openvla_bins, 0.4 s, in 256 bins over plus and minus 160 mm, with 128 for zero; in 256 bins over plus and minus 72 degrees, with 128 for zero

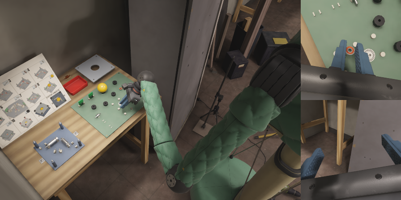R 513 122 1576, -98 -6 20, 12 -94 32, 110. L -152 24 1337, -63 61 48, -22 -73 64, 18. Base. Camera 1983, 3 -63 -78

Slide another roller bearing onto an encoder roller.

128 128 128 128 128 128 255 82 152 107 163 105 104 1 128 128 128
